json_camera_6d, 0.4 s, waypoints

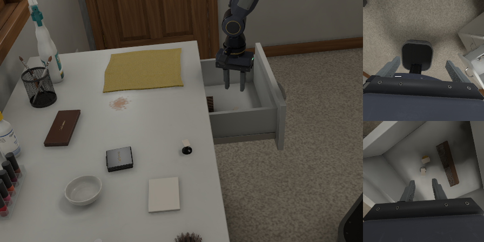R 174 -114 1402, 8 79 60, -92 -17 35, 40. L 441 -110 787, 9 80 60, -73 -35 58, 110. Camera 1473, -9 -80 -60
{"right": {"position": [0.174, -0.114, 1.402], "rotation": [-0.385, 0.583, -0.716, -0.919, -0.173, 0.354], "gripper": 0.040}, "left": {"position": [0.441, -0.110, 0.787], "rotation": [-0.672, 0.492, -0.553, -0.735, -0.351, 0.580], "gripper": 0.110}}

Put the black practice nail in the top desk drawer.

{"right": {"position": [0.155, -0.174, 1.327], "rotation": [-0.250, 0.599, -0.761, -0.965, -0.088, 0.248], "gripper": 0.050}, "left": {"position": [0.441, -0.110, 0.787], "rotation": [-0.672, 0.491, -0.554, -0.735, -0.352, 0.579], "gripper": 0.110}}
